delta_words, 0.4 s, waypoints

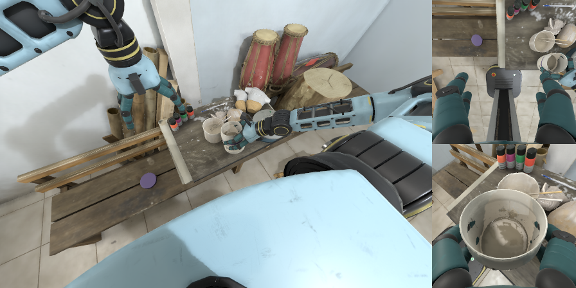R 77 553 337, -66 73 21, 40 10 91, 92, tips 18 -54 131, 19 54 131, -19 53 131, -19 -53 132. L -157 283 250, 0 100 0, 90 0 44, 112, tips 19 66 131, 19 -66 131, -19 -66 131, -19 66 131. Camera 663, 0 88 47, 100 0 0

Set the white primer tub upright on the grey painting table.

R right 11 down 19 near 1 tipaway 10 ccw 3 tipleft 11 close 15t500527500i500461498m500462498r500538498 L right 0 tipaway 0
